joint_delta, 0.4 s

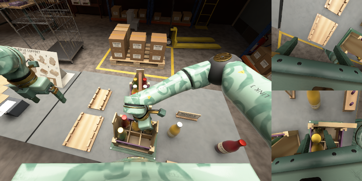R joints 85 7 -116 108 -136 108 -22, 303 -72 180, 2 -37 -93, -100 -6 0, 41. L joints 101 80 -105 120 119 -101 71, 358 382 310, 0 0 -100, 0 -100 0, 110. Torso joints 464. Base. Head 0 52. Camera 106 0 695, 62 0 -78, 0 -100 0

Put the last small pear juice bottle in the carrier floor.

R550537529518536505463511 L500499500500500500501500
